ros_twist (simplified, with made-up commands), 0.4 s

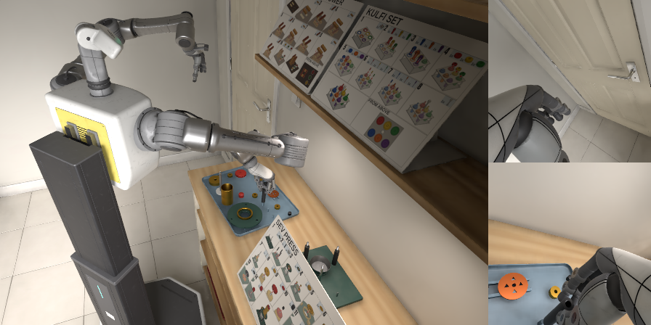R 482 -367 103, 0 0 -100, 20 -98 0, 9, tips 16 36 134, 26 62 136, 7 61 134, -11 43 67. L 662 82 488, 0 0 -100, -94 -35 0, 104, tips 9 10 133, 25 -112 135, 6 -113 135, -11 -113 131. Base. Camera -555 -843 1083, 70 40 -59, 49 -87 1

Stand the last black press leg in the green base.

right_twist: {linear: {x: -0.108, y: -0.144, z: 0.120}, angular: {x: 0.00, y: -0.02, z: -0.30}}
right_gripper: {position: 0.000}
right_thumb: {thumb_x: 0.000, thumb_y: 0.011, thumb_z: -0.005}
right_index: {index_x: -0.001, index_y: -0.003, index_z: 0.000}
right_middle: {middle_x: -0.002, middle_y: -0.004, middle_z: -0.001}
right_ring: {ring_x: 0.000, ring_y: 0.003, ring_z: -0.007}
left_twist: {linear: {x: 0.000, y: 0.000, z: 0.000}, angular: {x: 0.00, y: 0.00, z: 0.00}}
left_gripper: {position: 0.104}
left_thumb: {thumb_x: 0.000, thumb_y: 0.000, thumb_z: 0.000}
left_index: {index_x: 0.000, index_y: 0.000, index_z: 0.000}
left_middle: {middle_x: 0.000, middle_y: 0.000, middle_z: 0.000}
left_ring: {ring_x: 0.000, ring_y: 0.000, ring_z: 0.000}
cmd_vel: {linear: {x: 0.000, y: 0.000}, angular: {z: 0.000}}
